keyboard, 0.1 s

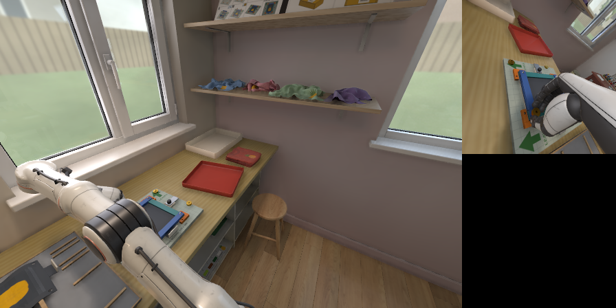R -474 585 510, 1 100 0, 94 0 35, 17, tips 21 46 176, 34 85 178, 9 85 177, -14 57 90, -30 56 81. Base. Camera 1452, 0 49 87, 100 0 0

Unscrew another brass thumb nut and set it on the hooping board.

> q1 x15 thumb 0 2 -1 middle 0 -1 -1 ring 0 0 -1
